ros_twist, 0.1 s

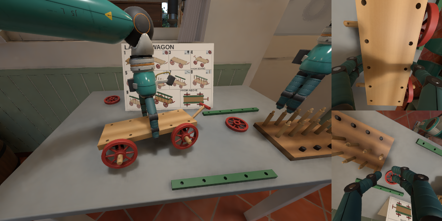R 443 -368 882, 0 0 -100, -49 87 0, 21, tips 0 -20 146, 12 19 147, -12 18 147. L 449 27 825, -21 -7 -97, -94 -25 22, 98, tips 0 59 146, 12 -56 147, -12 -56 147. Base. Head -3 36. Camera 196 -4 1049, 81 -4 -58, -5 -100 0

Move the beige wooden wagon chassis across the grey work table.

right_twist: {linear: {x: 0.000, y: 0.000, z: 0.000}, angular: {x: 0.00, y: 0.00, z: 0.00}}
right_gripper: {position: 0.021}
right_thumb: {thumb_x: 0.000, thumb_y: 0.000, thumb_z: 0.000}
right_index: {index_x: 0.000, index_y: 0.000, index_z: 0.000}
right_middle: {middle_x: 0.000, middle_y: 0.000, middle_z: 0.000}
left_twist: {linear: {x: 0.000, y: 0.000, z: 0.000}, angular: {x: 0.00, y: 0.00, z: 0.00}}
left_gripper: {position: 0.083}
left_thumb: {thumb_x: 0.000, thumb_y: 0.000, thumb_z: 0.000}
left_index: {index_x: 0.000, index_y: 0.000, index_z: 0.000}
left_middle: {middle_x: 0.000, middle_y: 0.000, middle_z: 0.000}
cmd_vel: {linear: {x: 0.001, y: 0.005}, angular: {z: -0.05}}
head: {pan: 0.00, tilt: 0.00}
